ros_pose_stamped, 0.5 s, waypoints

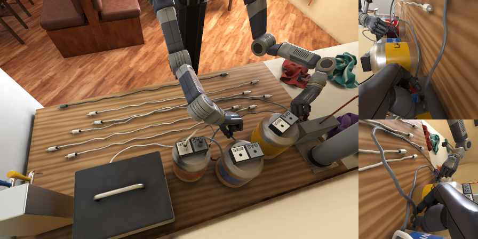R 654 -74 84, 44 18 -88, -38 93 0, 0, tips 15 37 125, 16 53 126, 6 43 70, -10 40 62, -21 39 56. L 665 275 56, 73 -2 -69, 2 100 0, 12, tips 15 -27 124, 15 -66 125, 7 -44 74, -10 -40 66, -21 -39 59. Base. Camera 908 -370 736, -50 15 -85, 29 96 0
right_pose: {position: {x: 0.6541, y: -0.0738, z: 0.0844}, orientation: {x: -0.186, y: 0.951, z: 0.045, w: 0.241}}
right_gripper: {position: 0.0000}
right_thumb: {thumb_x: 0.0153, thumb_y: 0.0372, thumb_z: 0.1252}
right_index: {index_x: 0.0164, index_y: 0.0526, index_z: 0.1259}
right_middle: {middle_x: 0.0063, middle_y: 0.0434, middle_z: 0.0702}
right_ring: {ring_x: -0.0096, ring_y: 0.0403, ring_z: 0.0620}
right_little: {little_x: -0.0206, little_y: 0.0392, little_z: 0.0560}
left_pose: {position: {x: 0.6649, y: 0.2755, z: 0.0561}, orientation: {x: 0.008, y: 0.919, z: -0.006, w: 0.395}}
left_gripper: {position: 0.0124}
left_thumb: {thumb_x: 0.0147, thumb_y: -0.0275, thumb_z: 0.1243}
left_index: {index_x: 0.0153, index_y: -0.0661, index_z: 0.1253}
left_middle: {middle_x: 0.0065, middle_y: -0.0437, middle_z: 0.0737}
left_ring: {ring_x: -0.0096, ring_y: -0.0404, ring_z: 0.0659}
left_little: {little_x: -0.0211, little_y: -0.0387, little_z: 0.0593}
base: {forward: 0.0000, left: 0.0000, turn_left: 0.000}

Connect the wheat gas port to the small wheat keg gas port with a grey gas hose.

right_pose: {position: {x: 0.6527, y: -0.0744, z: 0.0906}, orientation: {x: -0.186, y: 0.951, z: 0.046, w: 0.241}}
right_thumb: {thumb_x: 0.0170, thumb_y: 0.0583, thumb_z: 0.1174}
right_index: {index_x: 0.0202, index_y: 0.0318, index_z: 0.1173}
right_middle: {middle_x: 0.0063, middle_y: 0.0434, middle_z: 0.0643}
right_ring: {ring_x: -0.0095, ring_y: 0.0407, ring_z: 0.0577}
right_little: {little_x: -0.0205, little_y: 0.0391, little_z: 0.0527}
left_pose: {position: {x: 0.6649, y: 0.2757, z: 0.0559}, orientation: {x: 0.008, y: 0.919, z: -0.006, w: 0.394}}
left_thumb: {thumb_x: 0.0148, thumb_y: -0.0272, thumb_z: 0.1241}
left_index: {index_x: 0.0152, index_y: -0.0661, index_z: 0.1252}
left_middle: {middle_x: 0.0065, middle_y: -0.0439, middle_z: 0.0737}
left_ring: {ring_x: -0.0097, ring_y: -0.0405, ring_z: 0.0654}
left_little: {little_x: -0.0205, little_y: -0.0387, little_z: 0.0589}
